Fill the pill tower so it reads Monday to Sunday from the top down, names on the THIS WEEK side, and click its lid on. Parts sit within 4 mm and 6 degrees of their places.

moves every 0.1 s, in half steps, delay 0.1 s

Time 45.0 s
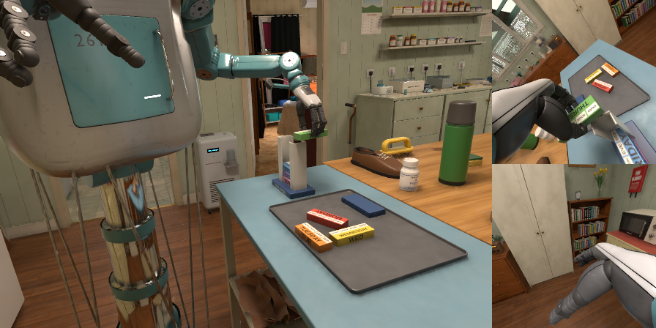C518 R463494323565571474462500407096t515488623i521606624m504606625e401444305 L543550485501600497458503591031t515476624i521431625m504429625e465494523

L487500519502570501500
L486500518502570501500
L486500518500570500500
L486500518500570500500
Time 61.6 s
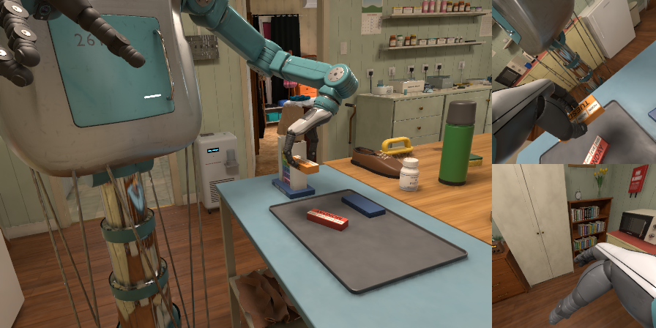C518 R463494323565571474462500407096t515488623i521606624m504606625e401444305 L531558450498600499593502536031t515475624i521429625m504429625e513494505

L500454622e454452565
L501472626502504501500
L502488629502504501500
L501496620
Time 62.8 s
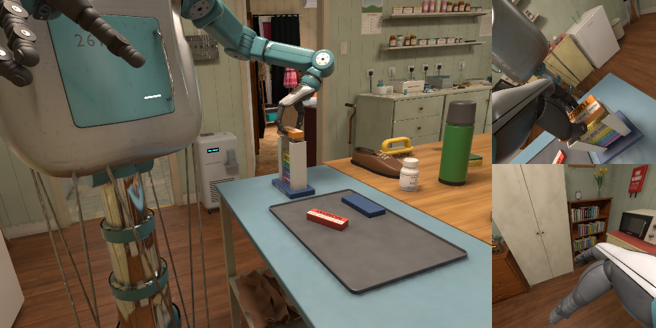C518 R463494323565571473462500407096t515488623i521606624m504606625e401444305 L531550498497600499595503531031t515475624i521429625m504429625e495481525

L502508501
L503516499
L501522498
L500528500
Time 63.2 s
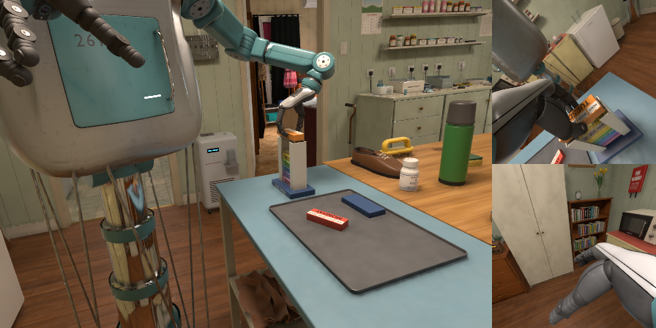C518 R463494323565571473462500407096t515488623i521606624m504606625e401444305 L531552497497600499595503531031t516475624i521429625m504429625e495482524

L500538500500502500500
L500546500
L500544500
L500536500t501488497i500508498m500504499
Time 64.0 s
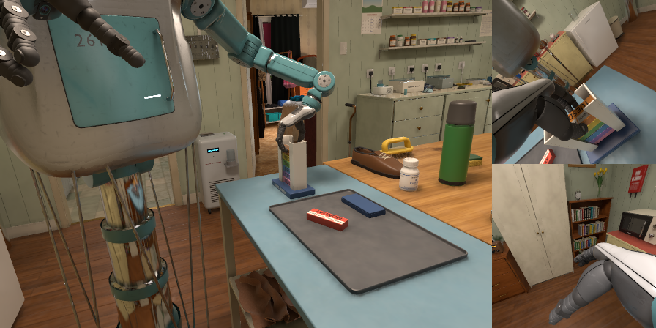C518 R463494323565571473462500407096t515488623i521606624m504606625e401444305 L531565497497600499595503531034t516477624i521428625m504428625e498487521

Lt500502500i500498500m500497500
Lt500506500i500495500m500495500
Lt500506500
Lm500498500
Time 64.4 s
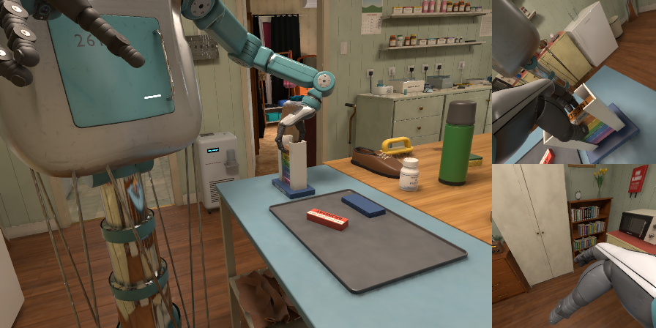C518 R463494323565571473462500407096t515488623i521606624m504606625e401444305 L531565498497600499595503531042t515481624i521424625m504424625e498487521

hold
L500490500e501488504
L500476500
L501456498
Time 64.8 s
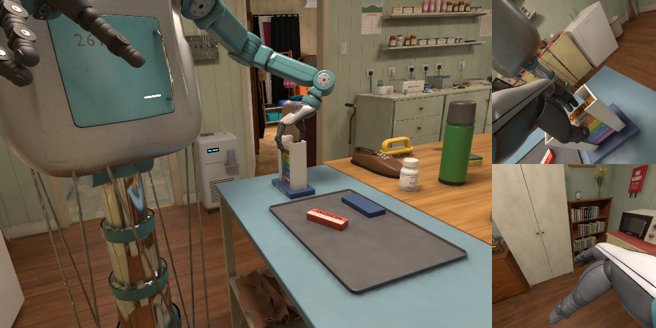C518 R463494323565571473462500407096t515488623i521606624m504606625e401444305 L531563497497600499595503531046t515483624i521423625m504423625e498486521

L499438496500498500500
L504438482500496500500
L508452463500492500500
L513476433500486500500
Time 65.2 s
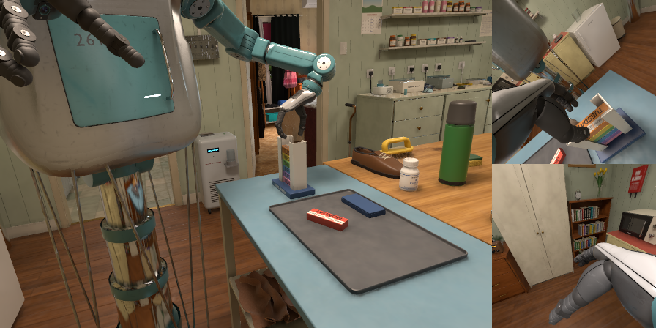C518 R463494323565571473462500407096t515488623i521606624m504606625e401444305 L532550493498600499594502534046t515484624i521423625m504423625e497481523

L520500408499480502500
L523526390499478502500
L526546382500476500500
L524568380498474499500
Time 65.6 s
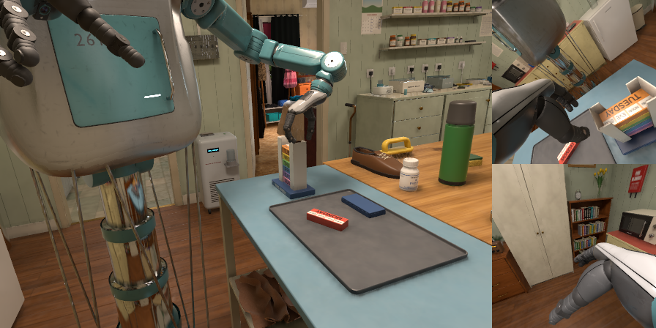C518 R463494323565571473462500407096t515488623i521606624m504606625e401444305 L536553474497600499589503546046t515484624i521423625m504423625e503484519

L524586380498472499500
L524594380498474499500
L526596382499476497500
L520588399499480497500
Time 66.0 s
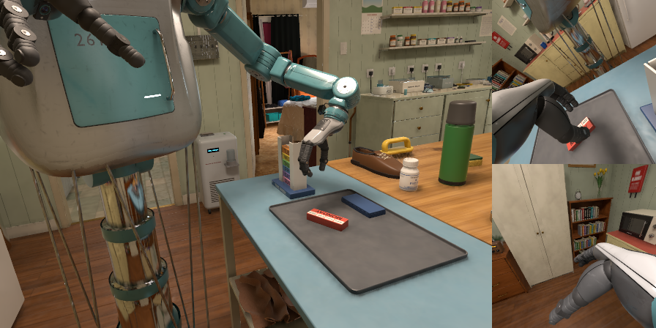C518 R463494323565571473462500407096t515488623i521606624m504606625e401444305 L541571449497600499578503562046t515484624i521423625m504423625e512497504

L514578425499484497500
L507558454499490497500
L503536478
L502518494
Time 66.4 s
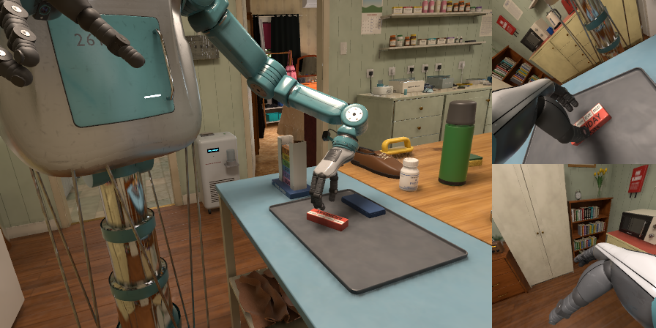C518 R463494323565571473462500407096t515488623i521606624m504606625e401444305 L544586434498600498572503570046t515484624i521423625m504423625e513509486

L500506500500500500500
hold
L500500500
L500502500
L500510500
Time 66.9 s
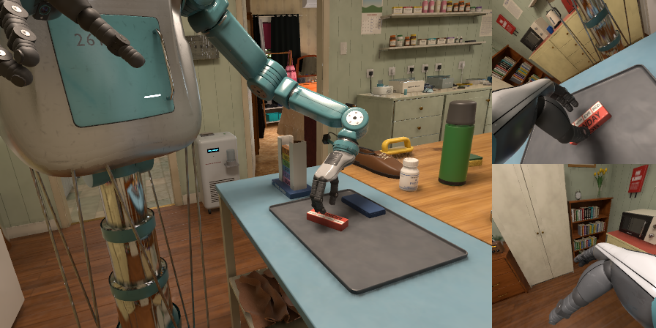C518 R463494323565571473462500407096t515488623i521606624m504606625e401444305 L544587434498600498572503570046t515484624i521423625m504423625e513510484

L499522502
L499530502
L500532500t500497500i500502500m500501500
L500526500t500492500i500507500m500507500
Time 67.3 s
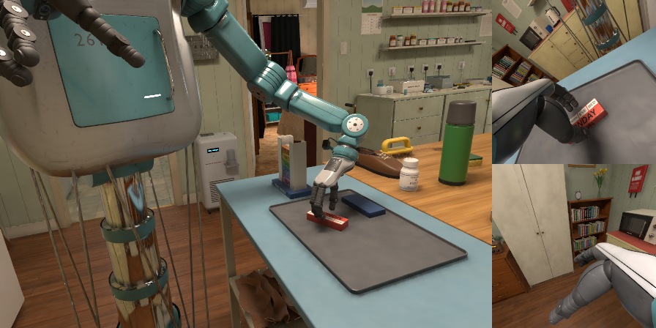C518 R463494323565571473462500407096t515488623i521606624m504606625e401444305 L544592434498600498572503570046t515483624i521423625m504423625e513511482

L500516500t500488500i500512500m500511500
L500508500t500493500i500508500m500508500
Lt500496499i500501499m500499500
Lt501490497i500504498m500500499
Lt501484496i500508498m500502499
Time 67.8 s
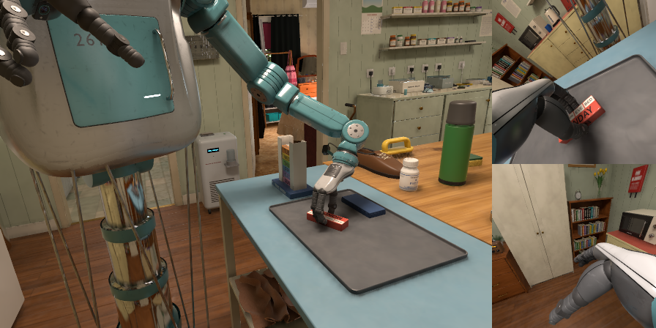C518 R463494323565571473462500407096t515488623i521606624m504606625e401444305 L544595434498600498572503570033t515477625i521430626m504429626e513512479

Lm500504498
L500490500i499511498m500506499
L500478500500498500500
L500456506500492500500
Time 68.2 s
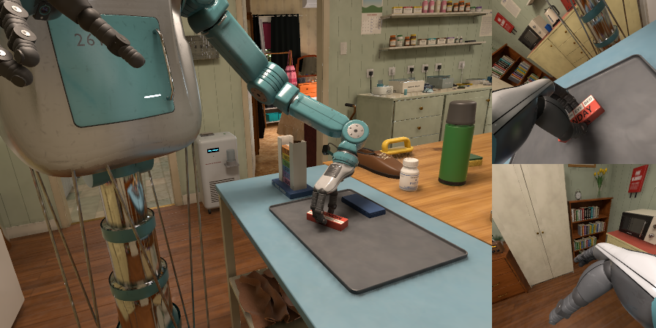C518 R463494323565571473462500407096t515488623i521606624m504606625e401444305 L544595434498600498572503570031t515475624i521429625m504429625e513512479

L498438512500484500500
L496426526500470500500
L492424537500456500500
L489428547500442500500
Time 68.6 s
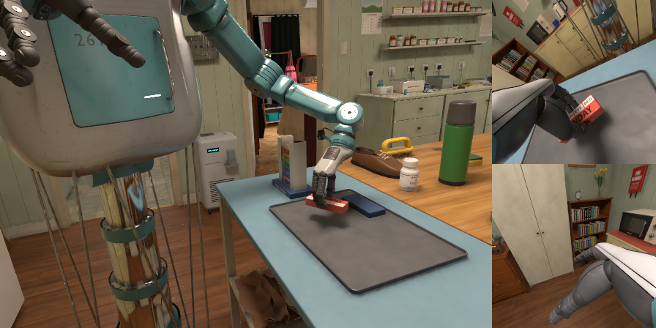C518 R463494323565571474462500407096t515488623i521606624m504606625e401444305 L544582437498600498562502578031t515476624i521430625m504429625e510508493

L487432553499432502500
L488434555497430501500
L490434556500428500500
L490436558500428500500
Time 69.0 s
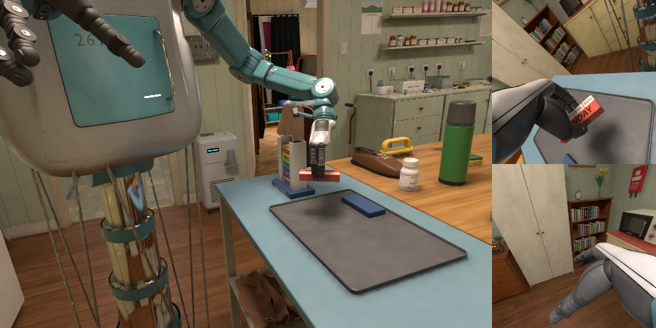C518 R463494323565571474462500407096t515488623i521606624m504606625e401444305 L541567448499600497520503598031t515476624i521430625m504429625e497498514

L490438558500428500500e395478544
L489446560500428500500e383508517
L490456558500428500500e374538486
L490472558500428500500e383540472
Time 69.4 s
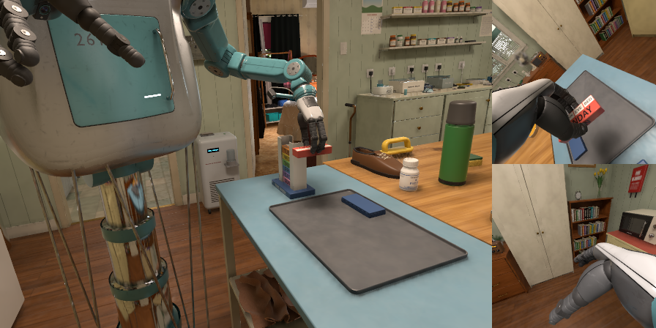C518 R463494323565571473462500407096t515488623i521606624m504606625e401444305 L539554460501600497467503594031t515476624i521430625m504429625e474494523

L488486557500428500500e401528468
L488496557500428500500e411524465
L488500557501428503500e422520462
L488500555499430502500e435522456
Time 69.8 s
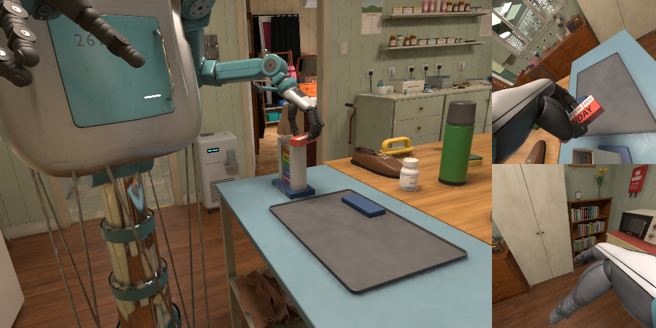C518 R463494323565571473462500407096t515488623i521606624m504606625e401444305 L536550473502600498423503564031t515476624i521430625m504429625e452501517

L488500555500430500500e440530445
L488500555502428501500
L489500553502428501500
L490502549500436500500e477528448
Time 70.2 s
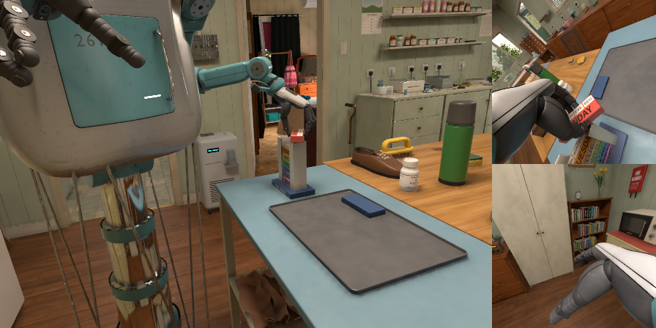C518 R463494323565571473462500407096t515488623i521606624m504606625e401444305 L534549485502600499401502516031t515476624i521430625m504429625e439507505

L492502544500444500500e488508477
L493500534502458501500e497500497
L496500520502474501500e500500500
L499500510500488500500
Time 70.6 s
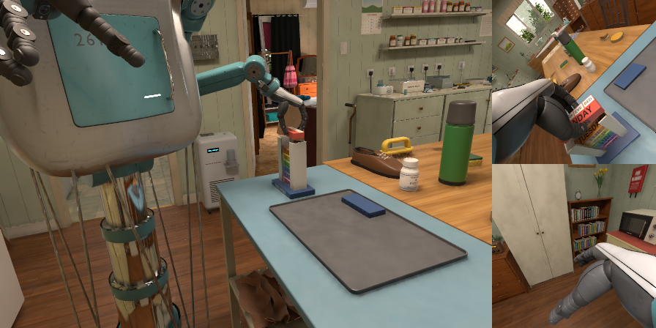C518 R463494323565571473462500407096t515488623i521606624m504606625e401444305 L532549494502600500403502474031t515476624i521430625m504429625e435510498

L499500502500496500500
hold
hold
L500508500e499494508
